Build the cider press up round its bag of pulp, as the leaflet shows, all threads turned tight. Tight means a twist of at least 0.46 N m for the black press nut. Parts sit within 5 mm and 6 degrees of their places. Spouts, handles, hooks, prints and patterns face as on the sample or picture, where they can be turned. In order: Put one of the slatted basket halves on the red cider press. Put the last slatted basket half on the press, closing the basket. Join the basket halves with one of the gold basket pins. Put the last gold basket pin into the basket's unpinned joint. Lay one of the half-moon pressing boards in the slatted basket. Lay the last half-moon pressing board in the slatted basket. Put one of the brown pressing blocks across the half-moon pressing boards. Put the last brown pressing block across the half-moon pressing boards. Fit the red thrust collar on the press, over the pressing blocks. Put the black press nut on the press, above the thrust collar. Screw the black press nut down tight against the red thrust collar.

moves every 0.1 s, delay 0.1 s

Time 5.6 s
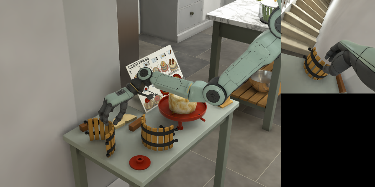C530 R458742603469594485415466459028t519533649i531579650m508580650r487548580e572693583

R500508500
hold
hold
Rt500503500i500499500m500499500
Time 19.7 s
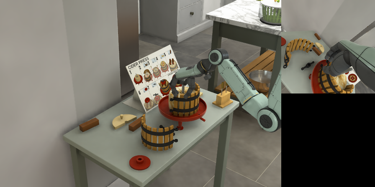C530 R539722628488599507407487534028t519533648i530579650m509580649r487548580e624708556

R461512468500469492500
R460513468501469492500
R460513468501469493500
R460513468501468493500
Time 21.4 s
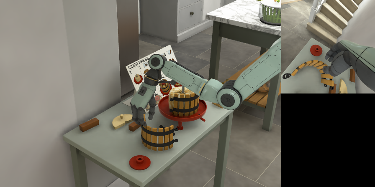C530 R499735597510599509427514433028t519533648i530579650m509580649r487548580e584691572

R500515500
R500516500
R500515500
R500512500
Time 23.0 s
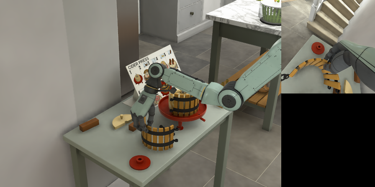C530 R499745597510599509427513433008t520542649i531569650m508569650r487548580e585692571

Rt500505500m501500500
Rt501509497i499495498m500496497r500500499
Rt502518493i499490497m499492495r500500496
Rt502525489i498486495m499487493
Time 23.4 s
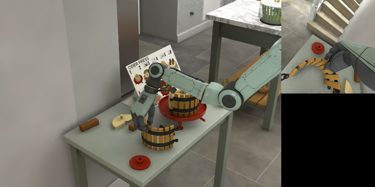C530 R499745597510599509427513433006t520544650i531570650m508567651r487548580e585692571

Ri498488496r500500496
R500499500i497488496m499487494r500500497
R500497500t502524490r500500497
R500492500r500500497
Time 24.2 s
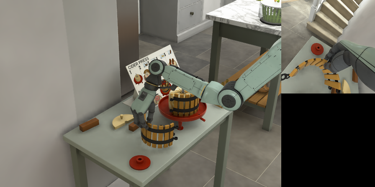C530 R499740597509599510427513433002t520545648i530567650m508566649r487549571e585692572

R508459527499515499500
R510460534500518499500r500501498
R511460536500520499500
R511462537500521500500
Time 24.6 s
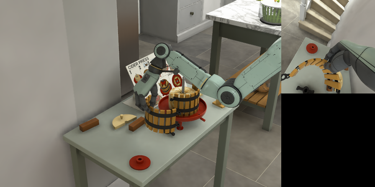C530 R502724605511599508417513446002t520545648i530567650m508566649r487550569e586690576

R511463538500521500500
R512464540500522499500
R513466541500522499500
R514469542501523499500
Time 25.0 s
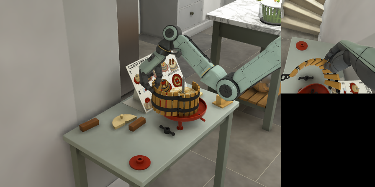C530 R508706623513599502403513479002t520545648i530567650m508566649r487551568e586687584

R514471543501524499500
R514475545500525499500
R514480548500526500500
R515489550501527500500
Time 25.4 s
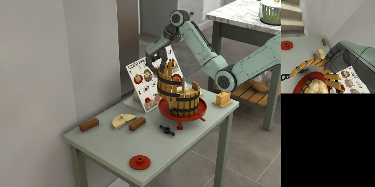C530 R514695640513599498401514510002t520545648i530567650m508566649r487551568e586682593

R516498551501528499500
R516510549501528499500
R515518546501526500500
R513522540501522500500
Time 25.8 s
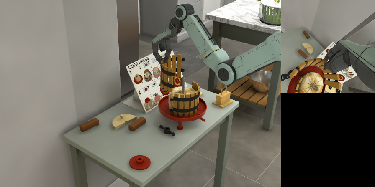C530 R522693664511599492417514554002t520545648i530567650m508566649r487551568e589678600

R511521533501518500500
R507516522501513500500
R504510512501508499500
R502504505
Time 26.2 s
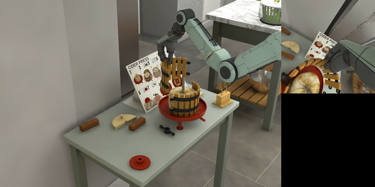C530 R528702679508599489436514575002t520545648i530567650m508566649r487551568e591678602

hold
R500499499500500500500
hold
R500500500
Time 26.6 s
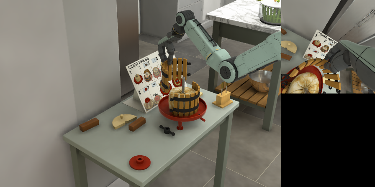C530 R528703680509599489438514577002t520545648i530567650m508566649r487551568e591678602

R500503499499500501500
R501508498498500502500
R502516498
R502524499498500501500
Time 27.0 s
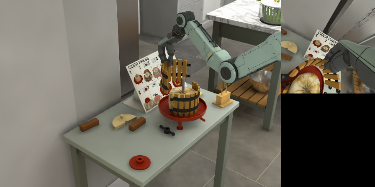C530 R528705679507599488438514577002t520545648i530567650m508566649r487551568e592679602

R502530499
R502533498
R501534498
R501532498
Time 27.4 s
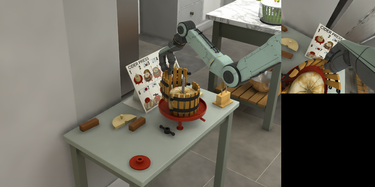C530 R529718679506599486438515577002t520545648i530567650m508566649r487551568e595682599

R504525496
R507516494
R510508492
R510501491
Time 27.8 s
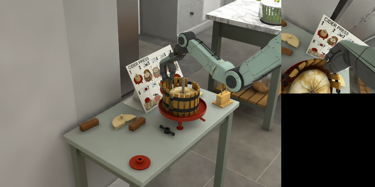C530 R531730677506599486438515577002t520545648i530567650m508566649r487551568e598686596

R508500493
R505500496
Rt501525490i499489496m499489495r500501500
hold
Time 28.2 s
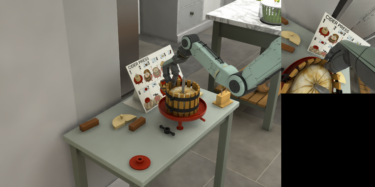C530 R534730674506599487438514577002t520545648i530567650m508566649r487551568e600689593

hold
R500500500t500513495i498495498m500494497
Rt501500500i499500500m500499500r500499500
Rt500499500i499501500m500501500
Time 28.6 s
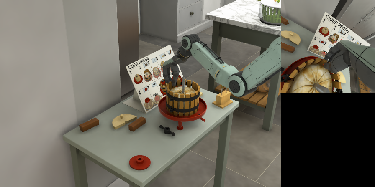C530 R534731674506599487438514577002t520545648i531567650m508566650r487552568e600689593

Ri500501500
Rt500500499i500501500m500501500
Ri500502500m500501500
Rt500496500i500505500m500506500r500500501
Rt500492500i500508500m500511500r500499506
Rt500492500i500508500m500509500r500497507
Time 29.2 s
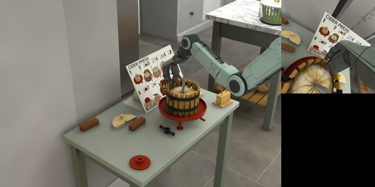C530 R534731674506599486438514577009t520542648i531570650m508569650r487551568e600689593

Rt500495500r500498508
Rr500499506
Rr500500505
hold
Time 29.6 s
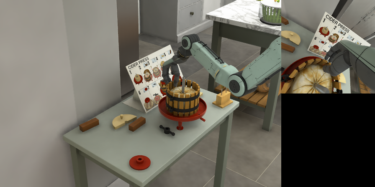C530 R534731674506599486438515577024t520534648i531578650m508578650r487548577e600689593

hold
R500494500
R501488500t500499500i500502500m500502500
R504480501
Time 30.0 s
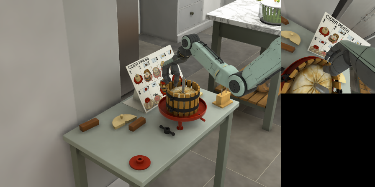C530 R534730674506599486438514577025t520534648i531578650m508578650r487548579e600689593

R510476502501501500500
R525481507502504501500
R540492512502508501500
R548499514503509501500
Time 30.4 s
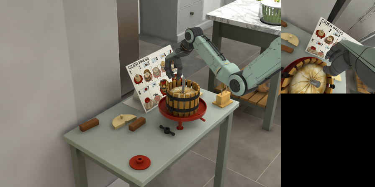C530 R539721676505599488440512579027t520533648i531580650m508580650r487548579e602690593

R550502515503509501500
R550505515503509501500
R550506515504509501500
R549508514504509501500
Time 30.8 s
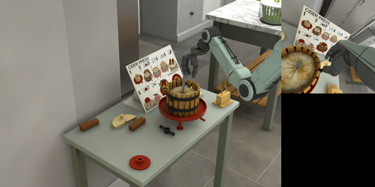C530 R558721681502600492450508586027t520533648i531580650m508580650r487548579e612695590

R549508514503509500500
R549508514503510500500
R549509515504510500500
R549509515504509500500
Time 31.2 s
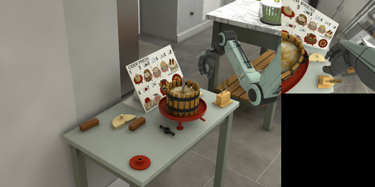C530 R583725688499600498464502593027t520533648i531580650m508580650r487548579e621699586

R548508514504509500500
R543508512504508500500
R536507510503507500500
R525504508502505500500
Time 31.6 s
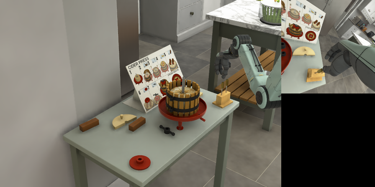C530 R604729693499600504477496597027t520533648i531580650m508580650r487548579e628701583

R514503505502503500500
R506502502
hold
R500499499
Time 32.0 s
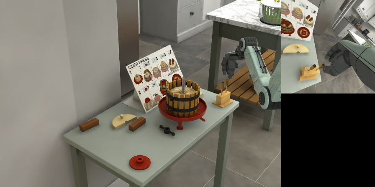C530 R612730696498600506482494598027t520533648i531580650m508580650r487548579e631702582

hold
R500501500
R500503500
R500506501
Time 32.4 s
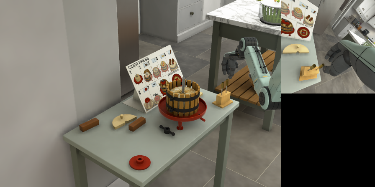C530 R612730696499600506482494598027t520533648i531580650m508580650r487548579e631702582

R499511501
R499516500
R500517500
R500515500
